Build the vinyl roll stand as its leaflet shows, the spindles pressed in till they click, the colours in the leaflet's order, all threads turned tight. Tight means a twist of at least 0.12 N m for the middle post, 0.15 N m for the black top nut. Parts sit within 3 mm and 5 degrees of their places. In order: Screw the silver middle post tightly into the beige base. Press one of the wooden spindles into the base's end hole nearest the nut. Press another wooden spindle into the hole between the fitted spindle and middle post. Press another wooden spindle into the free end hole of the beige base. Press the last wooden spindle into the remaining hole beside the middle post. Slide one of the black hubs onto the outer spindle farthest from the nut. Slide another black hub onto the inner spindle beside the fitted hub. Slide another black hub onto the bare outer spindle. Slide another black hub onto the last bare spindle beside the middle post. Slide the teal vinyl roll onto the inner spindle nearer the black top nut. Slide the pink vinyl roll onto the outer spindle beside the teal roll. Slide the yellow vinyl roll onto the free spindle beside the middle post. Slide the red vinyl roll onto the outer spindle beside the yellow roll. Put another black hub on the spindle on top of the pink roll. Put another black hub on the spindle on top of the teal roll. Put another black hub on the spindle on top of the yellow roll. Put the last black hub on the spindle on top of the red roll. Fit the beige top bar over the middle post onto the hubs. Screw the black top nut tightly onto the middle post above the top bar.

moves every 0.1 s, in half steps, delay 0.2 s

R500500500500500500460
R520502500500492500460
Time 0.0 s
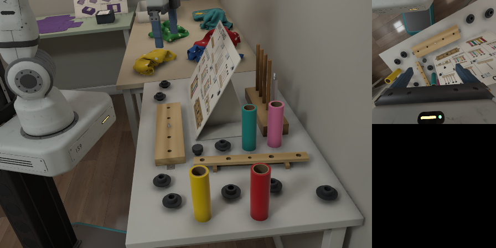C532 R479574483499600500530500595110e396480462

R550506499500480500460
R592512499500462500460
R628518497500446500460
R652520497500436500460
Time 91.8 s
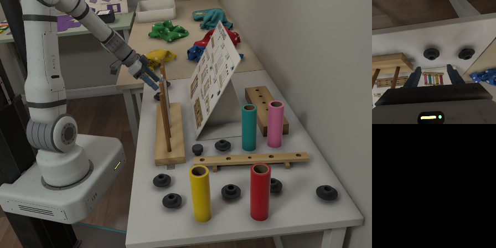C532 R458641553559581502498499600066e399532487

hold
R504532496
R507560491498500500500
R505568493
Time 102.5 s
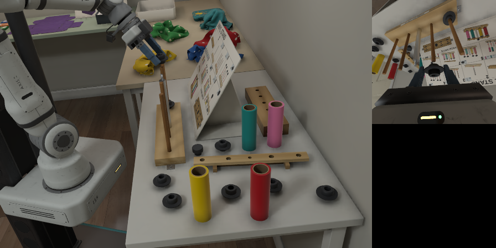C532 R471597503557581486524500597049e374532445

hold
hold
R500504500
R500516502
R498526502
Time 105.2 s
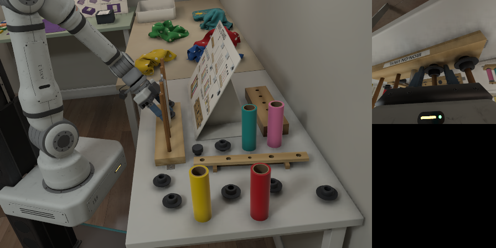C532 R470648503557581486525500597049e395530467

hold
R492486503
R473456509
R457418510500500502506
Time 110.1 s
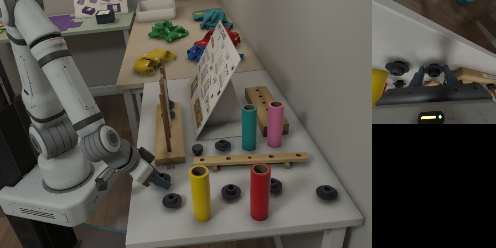C532 R469652426548581533444499583049e400531448

R506346540500476500500
R507346552500474500500
R511352569502472500500
R514364583502472500500
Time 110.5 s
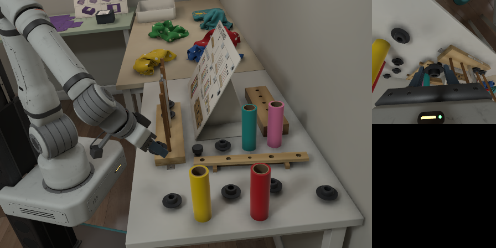C532 R470626430544581538435500576049e386530463

R517392589502476500500
R514422583502480500500
R512466561502486500500
R510502537502492500500
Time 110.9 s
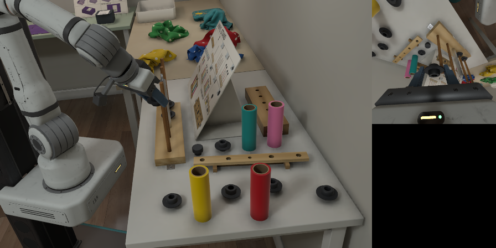C532 R472599446537582545423500563049e374531469

R504520518
R501518508
R500510502
hold
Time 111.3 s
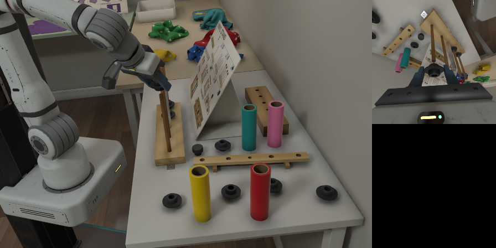C532 R473596455534581548418500558049e372532468

hold
hold
R502504500
R502514500
R502526502
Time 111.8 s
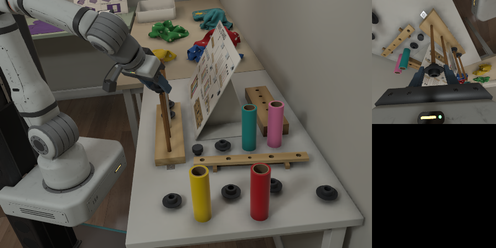C532 R473598455534581548419500558049e372532468

R500534502
R500550500
R500576500
R500596500
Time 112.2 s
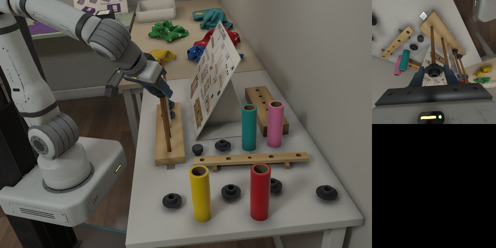C532 R474602455534581548418500558049e373531468

R500604500
R500604500
R500604500
R500600500500498500500
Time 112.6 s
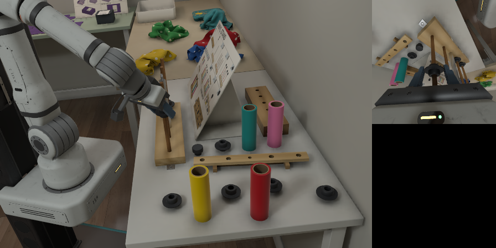C532 R474620455534581548418500558049e380530465

R500594500
R500576500
R500552500
R500528500
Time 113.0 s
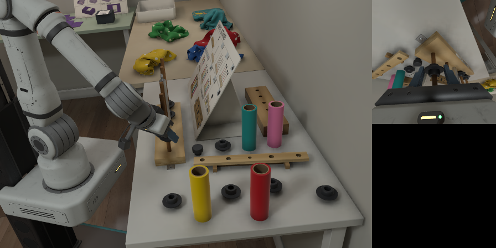C532 R474640455533581548418499557049e393530458

hold
R500502500
hold
hold
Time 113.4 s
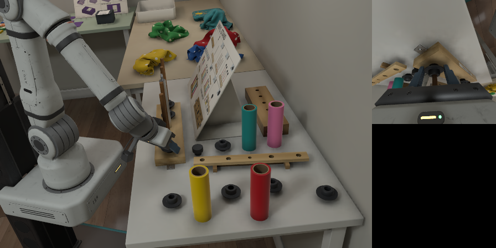C532 R474648455533581548418500557049e399531455

R500500500500500500511
hold
hold
hold
hold
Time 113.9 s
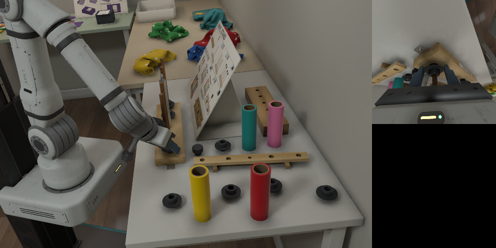C532 R474648455533581548418500557055e399531455

hold
R491490491
R477472470500502500500
R473462446500508500506
R479466428500516500500
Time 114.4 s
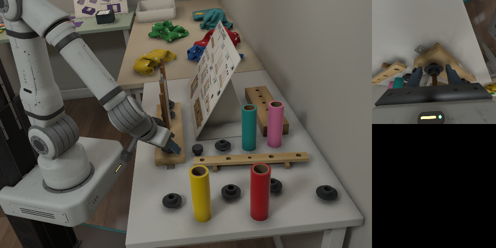C532 R473647454533581548418500557060e398531455

R497480408500532500500
R513494386500550500500
R521504373500562500500
R526508375500562500500
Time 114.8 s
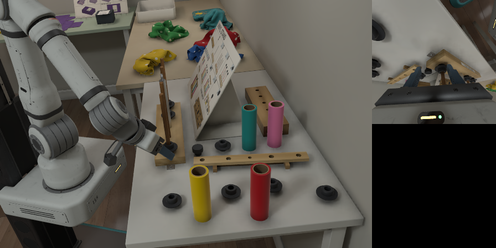C532 R470641438541581542428500570066e393530457

R521508389498554500500
R517506410498544500500
R514504434498534500500
R510502455500524498500
